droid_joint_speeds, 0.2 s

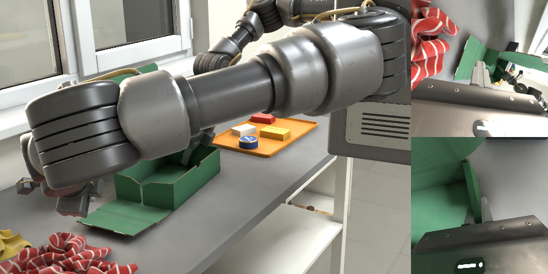R joints 92 19 -125 95 -49 -24 -17, 604 -173 23, 42 0 -91, 0 -100 0, 9. L joints 83 57 -107 98 -20 11 -28, 589 253 108, 37 -68 -63, 16 -62 77, 0. Torso joints 785. Base. Camera -43 932 547, 44 -83 -34, -89 -45 -4

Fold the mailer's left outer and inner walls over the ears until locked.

[0.00, 0.00, 0.00, 0.00, 0.00, 0.00, 0.00, 1.00, -0.16, 0.02, 0.01, -0.12, 0.32, 0.40, -0.53, 1.00, 0.000, 0.000, 0.000, 0.00]
